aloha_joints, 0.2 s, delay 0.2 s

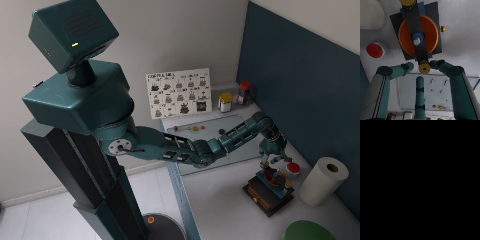R joints -38 45 72 -19 -81 -153, 557 322 184, 0 0 -100, -99 -13 0, 37, tips 0 -25 152, 27 16 154, -20 12 152. Torso joints 810. Base. Camera 407 -343 991, -26 68 -68, 95 32 -4
[-0.657, 0.783, 1.253, -0.334, -1.420, -2.671, 0.25, 0.000, -0.025, 0.152, 0.027, 0.016, 0.154, -0.020, 0.012, 0.152, 0.810, 0.000, 0.000, 0.000]

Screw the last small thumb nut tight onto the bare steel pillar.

[-0.676, 0.717, 1.389, -0.341, -1.489, -2.674, 0.19, 0.000, -0.025, 0.152, 0.015, 0.009, 0.151, -0.021, 0.012, 0.152, 0.810, 0.000, 0.000, 0.001]
